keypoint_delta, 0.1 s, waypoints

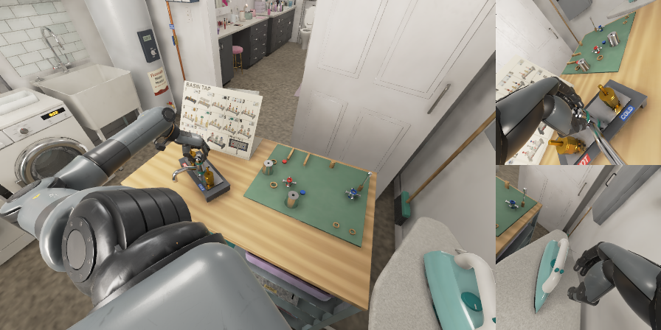R 525 436 9, 0 100 0, 69 0 73, 34, tips 17 21 123, 26 72 125, 6 72 125, -15 72 121. L -201 542 576, 3 100 1, -93 3 -37, 21, tips 16 -30 123, 25 -65 124, 6 -69 124, -14 -42 56. Base. Head 54 45. Camera 1545, 0 71 71, 100 0 0

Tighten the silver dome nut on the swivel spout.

R501500501496500496502501502t500501500i500500500m500500500r500500500 L499499502514500517489500475t502486496i499508498m500506498r500500500 B500500500 E501500
